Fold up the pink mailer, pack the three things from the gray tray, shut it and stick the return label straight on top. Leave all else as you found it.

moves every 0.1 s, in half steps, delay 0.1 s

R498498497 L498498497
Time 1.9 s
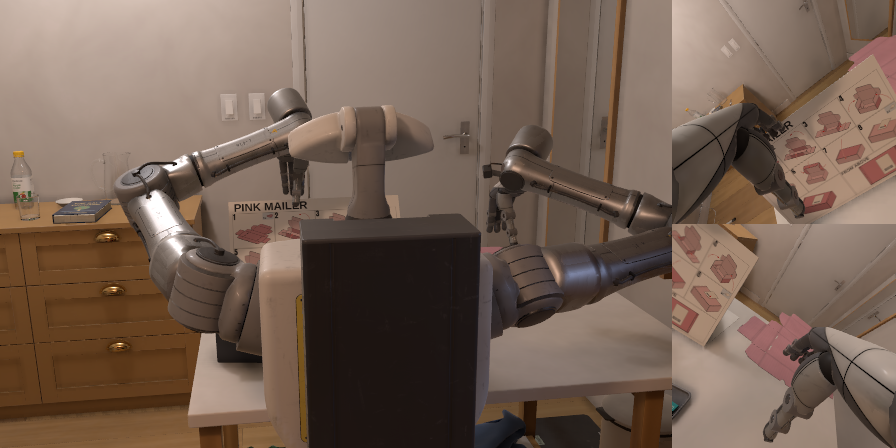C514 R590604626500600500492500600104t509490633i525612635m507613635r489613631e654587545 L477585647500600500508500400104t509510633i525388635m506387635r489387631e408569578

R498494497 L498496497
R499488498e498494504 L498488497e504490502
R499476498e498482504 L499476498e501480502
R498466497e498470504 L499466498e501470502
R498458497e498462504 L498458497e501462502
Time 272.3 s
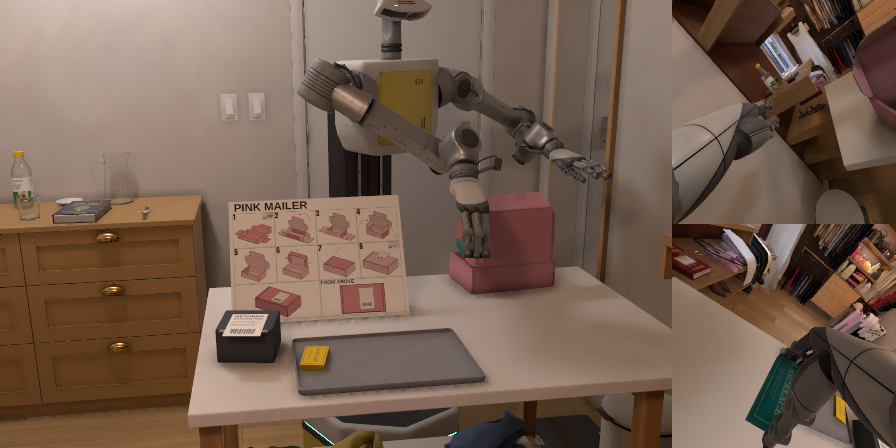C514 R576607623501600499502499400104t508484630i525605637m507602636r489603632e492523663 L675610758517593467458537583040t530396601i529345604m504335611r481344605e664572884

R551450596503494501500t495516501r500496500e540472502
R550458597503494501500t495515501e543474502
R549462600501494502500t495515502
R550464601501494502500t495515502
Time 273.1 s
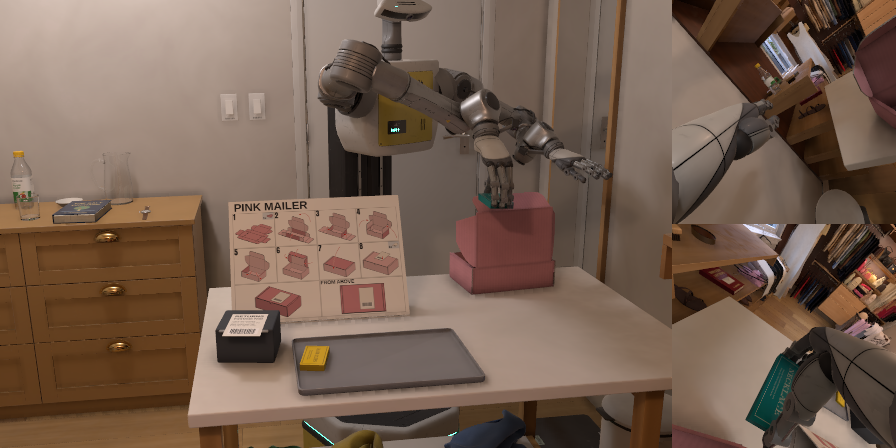C514 R597590663500600499510499401104t508484630i525605637m507602636r489603632e510512665 L675610758517593467458537583040t530396601i529345604m504335611r481344605e664572884

R534478610501480502500t495515502r500496500e561488514
R530484611500474500500t495515502e556488515
R524490612502470499500t495516502
R520496610502468499500t495516502i500492501
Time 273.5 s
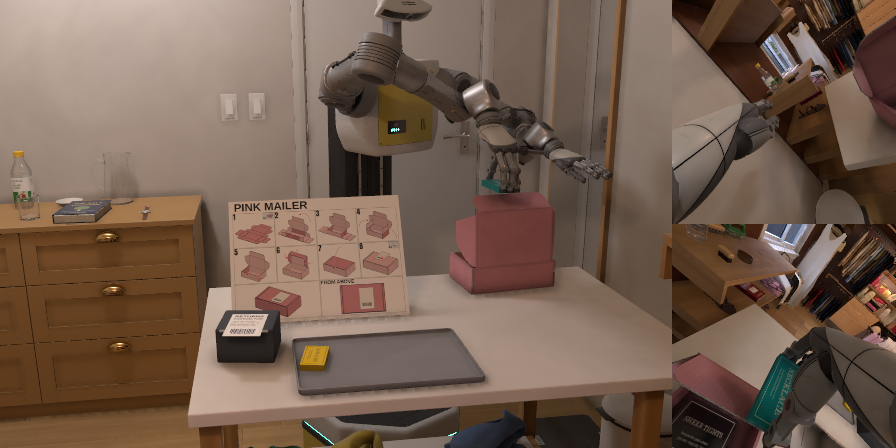C514 R605586685500600499525499403104t508484630i525605637m507602636r489603632e522509668 L675610758517593467458538583040t530396601i529345604m504335611r481344605e664573884

R517500610501466502500t495516502
R516508605501466502500t495516502
R516516601502468499500t495516502m499480498e557512519
R516524594502470499500t495516502i499493501
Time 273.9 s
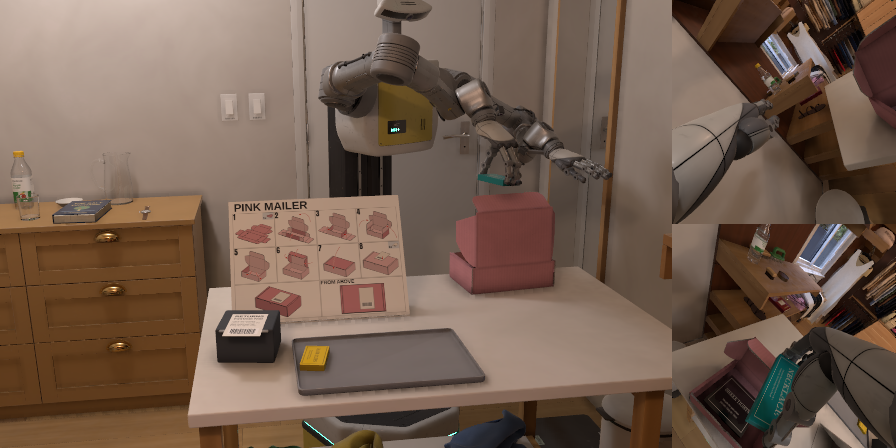C514 R608587708500600499547499412104t508483630i525605637m507602636r489602632e534509671 L675610758517593467458538583040t530396601i529345604m504335611r481344605e664573884

R514530587502470499500t495516502
R510546571503472501500t495516502
R504566545502476499500t495517502
R501582519502480499500t495517502e512566499
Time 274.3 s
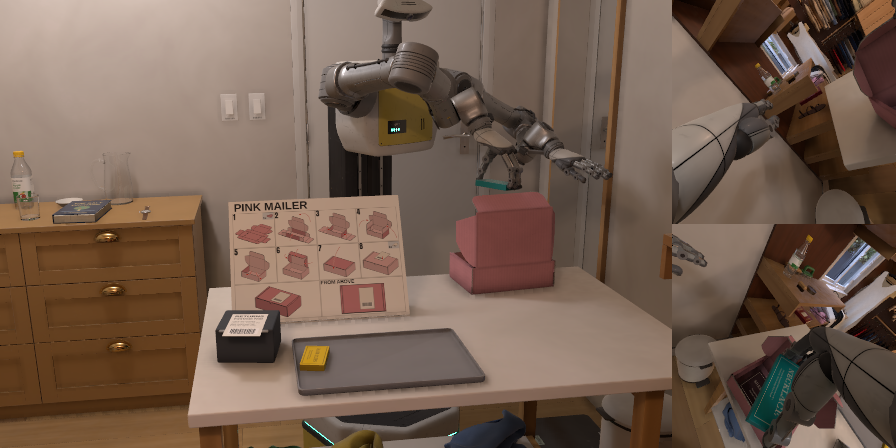C514 R612595724500600499564500423104t508483630i525605637m506602636r489602632e545515675 L675610758517593467458538583040t530396601i529345604m504335611r481344605e664573884

R499588503502482499500t495517502r501496501e501562494
R502582489502482499500t495517502
R509574477500482500500t495517502
R510568469500484500500t495517502r500497500
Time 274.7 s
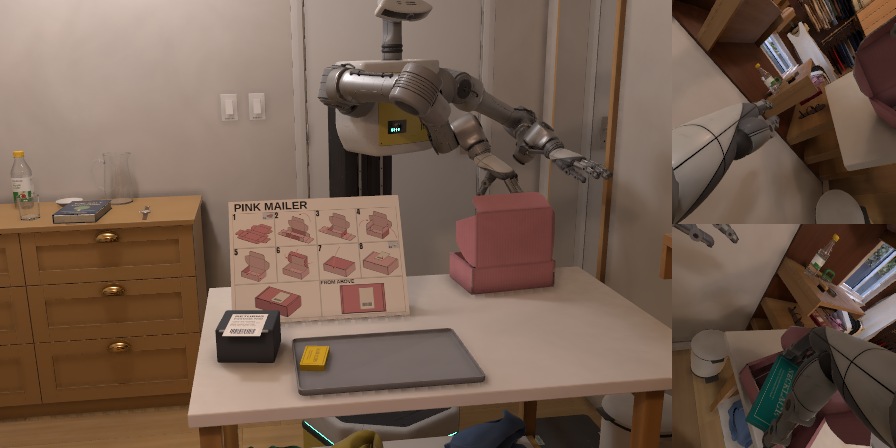C514 R613613724500600500574500433104t508483630i525605637m506602636r489602632e546527674 L675610758517593467458538583040t530396601i529345604m504335611r481344605e664572884

R512556468501486497500t495517502e479534490
R507538475501488497500t495517502
R503516486t495517502
Rt495517502
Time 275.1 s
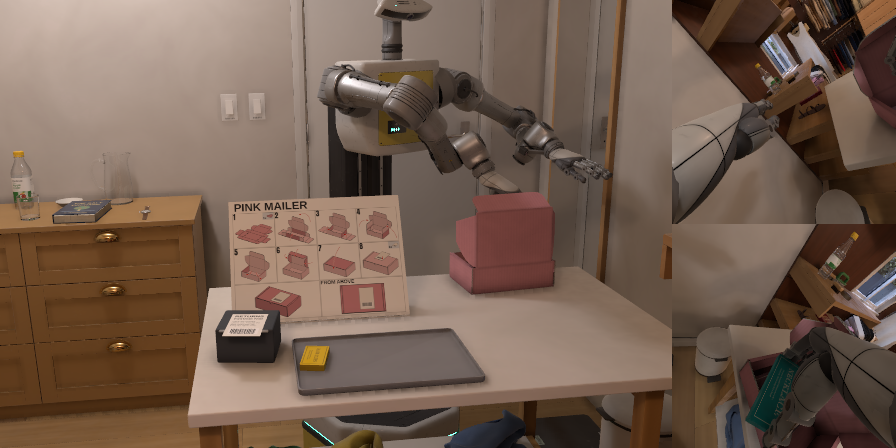C514 R615623719500600500580500440104t508483630i525605637m506602636r489602632e543534673 L675610758517593467458537583040t530396601i529345604m504335611r481344605e664572884

R496498498t495517502
Rt495517502
Rt495517502m500480498
Rt495517502
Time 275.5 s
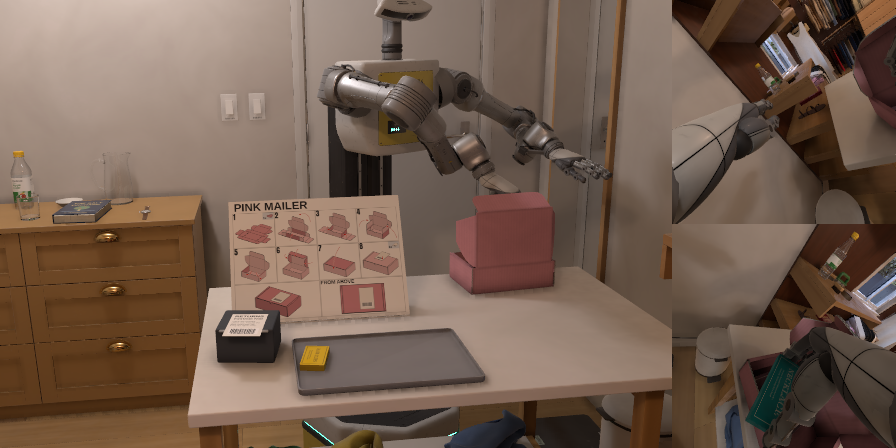C514 R615623718500600500580500440104t508483630i525605637m506602636r489602632e542535672 L675610758517593467458538583040t530396601i529345604m504335611r481344605e664573884

R496496498t495517502
R494496499t495517502
Rt495517502
Rt495517502
Rt495517502
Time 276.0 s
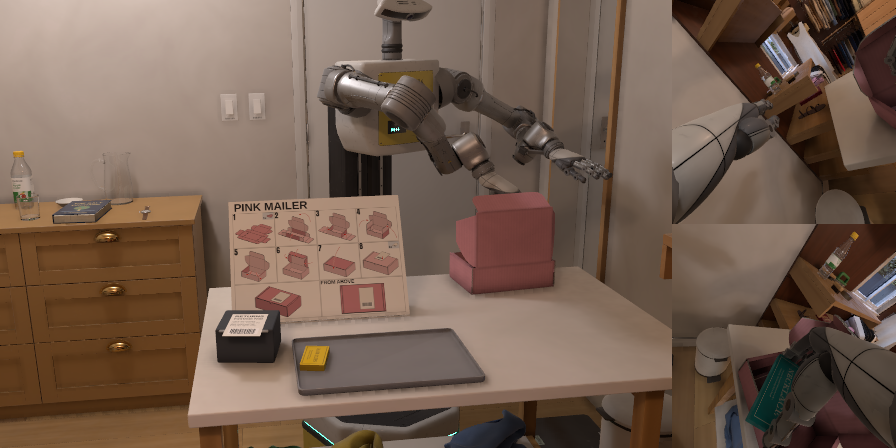C514 R615623718500600500580500440104t508483630i525605637m507602636r489602632e541535672 L675610758517593467458538583040t530396601i529345604m504335611r481344605e664573884

R499500498t495517502
R503512483500496500500t495517502
R507526468500492500500t495517502
R511536456500490500500t495517502
R513540455502490499500t496517502
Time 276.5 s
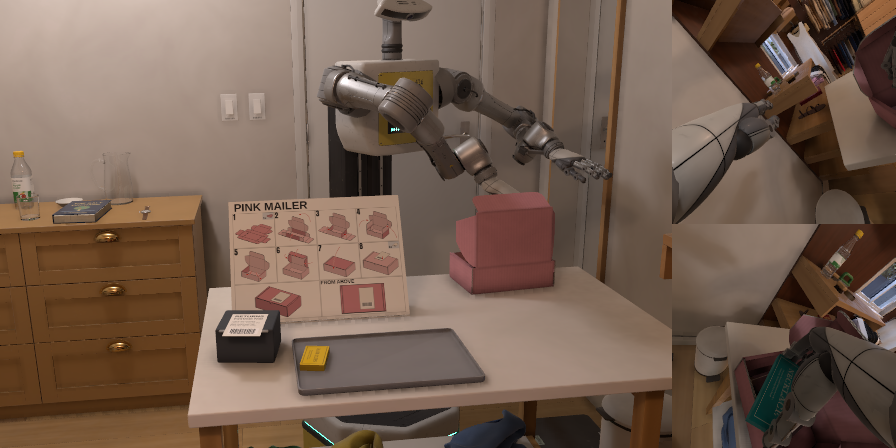C514 R616626714500600500582500443104t508483630i525605637m507602636r489602632e540536671 L675610758517593466458538583040t530396601i529345604m504335611r481344605e664573884

R511542456502492499500t496517502e485522496
R508544458t496517502e489524498
R504550473t496517502e498538504
R499554488t496517502e499544506
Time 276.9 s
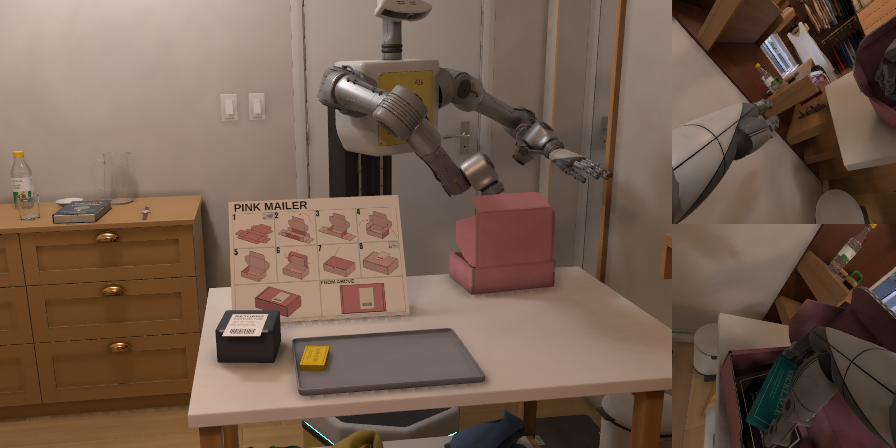C514 R619636705499600500585501447104t508483630i525605637m507602636r489602632e537540670 L675610758517593467458538583040t530396601i529345604m504335611r481344605e664573884

R496554498t496517502
R496550501499500498500t496517502
R497542502t496517502
R498530501t496517502
